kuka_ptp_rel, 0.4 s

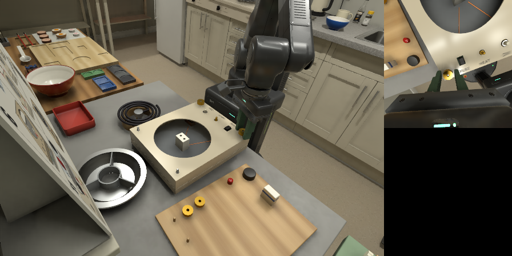R joints -46 26 99 0 55 66, 391 254 933, 0 0 -100, -34 -94 0, 31. Torso joints 415. Base. Camera 841 507 1345, -53 -55 -65, -76 65 8

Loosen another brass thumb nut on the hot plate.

PTP_REL {A1 -0.20, A2 -0.03, A3 -0.08, A4 -0.20, A5 0.34, A6 31.79}
GRIP(0.1)
